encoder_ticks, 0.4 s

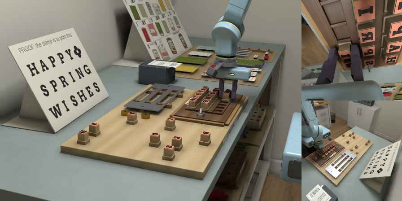R joints 22 26 8 136 -15 21 79, 398 -92 879, 0 1 -100, 100 -1 0, 27. Torso joints 507. Camera 135 1245 1287, 34 -89 -31, -93 -36 2
2298,2345,2136,3593,1878,2290,2952,27,507

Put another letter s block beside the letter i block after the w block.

2252,2307,2144,3588,1886,2340,2972,27,507
